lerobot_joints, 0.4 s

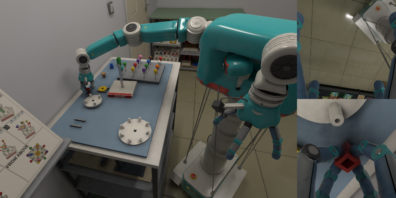R joints 60 71 -79 39 -76 67 -128, 493 -679 894, 9 -8 -99, 29 -95 10, 18, tips 0 -15 122, 16 0 122, 0 16 123, -15 0 122. L joints 97 49 -69 100 -74 96 -16, 430 129 1125, 0 0 -100, 0 -100 0, 126, tips 0 73 123, 73 0 123, 0 -73 123, -73 0 123. Torso joints 480. Base. Camera 771 155 1473, -52 -57 -64, -72 70 -4
{"right_j1.pos": 60.5, "right_j2.pos": 70.9, "right_j3.pos": -78.6, "right_j4.pos": 39.1, "right_j5.pos": -75.9, "right_j6.pos": 66.8, "right_j7.pos": -128.2, "right_grip.pos": 14, "right_thumb_x.pos": 0.0, "right_thumb_y.pos": -15.2, "right_thumb_z.pos": 121.8, "right_index_x.pos": 16.2, "right_index_y.pos": 0.0, "right_index_z.pos": 122.1, "right_middle_x.pos": 0.0, "right_middle_y.pos": 15.8, "right_middle_z.pos": 122.5, "right_ring_x.pos": -14.8, "right_ring_y.pos": 0.0, "right_ring_z.pos": 122.2, "left_j1.pos": 97.5, "left_j2.pos": 48.6, "left_j3.pos": -69.3, "left_j4.pos": 100.4, "left_j5.pos": -74.2, "left_j6.pos": 96.1, "left_j7.pos": -16.2, "left_grip.pos": 100, "left_thumb_x.pos": 0.0, "left_thumb_y.pos": 72.7, "left_thumb_z.pos": 123.1, "left_index_x.pos": 72.8, "left_index_y.pos": 0.0, "left_index_z.pos": 123.1, "left_middle_x.pos": 0.0, "left_middle_y.pos": -72.8, "left_middle_z.pos": 123.1, "left_ring_x.pos": -72.8, "left_ring_y.pos": 0.0, "left_ring_z.pos": 123.1, "t1.pos": 479.6, "forward.pos": 0.0, "left.pos": 0.0, "turn_left.pos": 0.0}

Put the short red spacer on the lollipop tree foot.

{"right_j1.pos": 54.8, "right_j2.pos": 80.1, "right_j3.pos": -76.1, "right_j4.pos": 46.3, "right_j5.pos": -72.4, "right_j6.pos": 64.8, "right_j7.pos": -139.5, "right_grip.pos": 2, "right_thumb_x.pos": 0.0, "right_thumb_y.pos": 5.1, "right_thumb_z.pos": 109.0, "right_index_x.pos": -12.1, "right_index_y.pos": 0.0, "right_index_z.pos": 101.9, "right_middle_x.pos": 0.0, "right_middle_y.pos": -13.4, "right_middle_z.pos": 101.4, "right_ring_x.pos": 13.3, "right_ring_y.pos": 0.0, "right_ring_z.pos": 102.0, "left_j1.pos": 97.5, "left_j2.pos": 48.6, "left_j3.pos": -69.3, "left_j4.pos": 100.4, "left_j5.pos": -74.2, "left_j6.pos": 96.1, "left_j7.pos": -16.2, "left_grip.pos": 100, "left_thumb_x.pos": 0.0, "left_thumb_y.pos": 72.7, "left_thumb_z.pos": 123.1, "left_index_x.pos": 72.8, "left_index_y.pos": 0.0, "left_index_z.pos": 123.1, "left_middle_x.pos": 0.0, "left_middle_y.pos": -72.8, "left_middle_z.pos": 123.1, "left_ring_x.pos": -72.8, "left_ring_y.pos": 0.0, "left_ring_z.pos": 123.1, "t1.pos": 479.6, "forward.pos": 0.1, "left.pos": 0.0, "turn_left.pos": 0.0}
